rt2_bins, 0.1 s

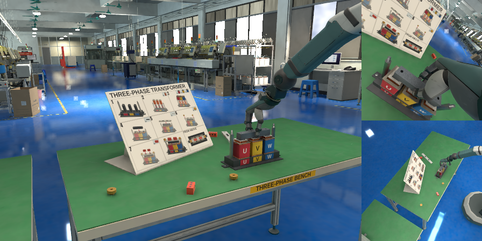R 684 365 117, -6 10 -99, 94 34 -3, 20, tips 14 25 125, 20 60 126, 3 61 125. Base. Camera -353 762 416, 97 -11 -23, -12 -99 -1

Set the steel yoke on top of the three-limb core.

0 128 128 128 128 128 128 236 127 116 130 128 133 130 127 132 130 128 128 128
